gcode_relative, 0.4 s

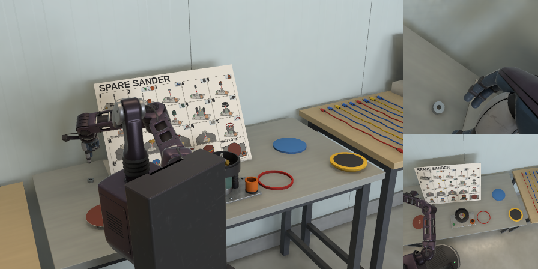R 647 -204 135, -1 0 -100, 84 -54 -1, 39, tips 13 14 104, 20 65 106, 5 66 106, -8 34 56, -17 33 50. Base. Camera -815 605 952, 65 -63 -42, -71 -71 -4

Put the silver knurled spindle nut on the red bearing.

G91 G1 X13.3 Y3.7 Z-60.5 A-0.1 B-0.1 C-6.1 S39.6
